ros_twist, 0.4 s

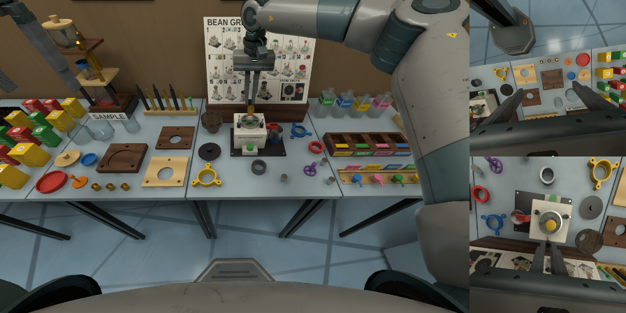R 704 -65 161, 0 0 -100, 1 100 0, 14. L 479 408 351, 0 0 -100, 0 100 0, 128. Base. Camera 131 1 544, 61 -1 -79, -1 -100 0

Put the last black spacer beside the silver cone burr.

right_twist: {linear: {x: 0.001, y: 0.001, z: -0.096}, angular: {x: 0.00, y: 0.00, z: 0.00}}
right_gripper: {position: 0.012}
left_twist: {linear: {x: 0.000, y: 0.000, z: 0.000}, angular: {x: 0.00, y: 0.00, z: 0.00}}
left_gripper: {position: 0.128}
cmd_vel: {linear: {x: 0.000, y: 0.000}, angular: {z: 0.000}}
